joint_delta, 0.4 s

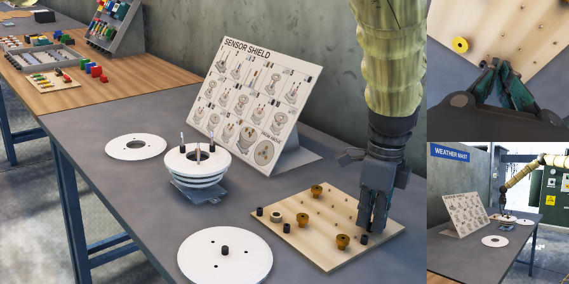R joints 124 66 13 84 -67 -48 -84, 635 -735 44, 0 0 -100, 99 -10 0, 7. Torso joints 775. Camera -137 -812 555, 78 44 -43, 49 -87 0

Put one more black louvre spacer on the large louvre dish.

R600502460590444470566493
